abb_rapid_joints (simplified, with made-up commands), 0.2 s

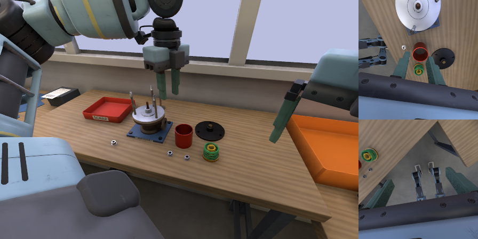R joints 153 9 -84 87 120 -101 82, 432 17 207, 0 0 -100, 0 -100 0, 110. L joints 0 121 54 104 120 -99 129, 448 354 180, 0 0 -100, 100 0 0, 36. Torso joints 320. Camera 203 63 357, 57 58 -58, 71 -70 0
T_ROB_R: MoveAbsJ [152.8,9.2,-84.4,87.0,119.5,-100.9,82.3], v10, fine, tool0;
T_ROB_R: g_MoveTo 110.0;
T_ROB_L: MoveAbsJ [0.1,121.2,54.4,104.4,120.0,-98.9,128.9], v10, fine, tool0;
T_ROB_L: g_MoveTo 35.7;
Set_torso [320.2];

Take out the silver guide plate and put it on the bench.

T_ROB_R: MoveAbsJ [152.8,9.1,-84.4,87.0,119.5,-100.9,82.2], v10, fine, tool0;
T_ROB_L: MoveAbsJ [4.0,116.2,52.6,101.7,117.5,-104.7,122.9], v300, fine, tool0;
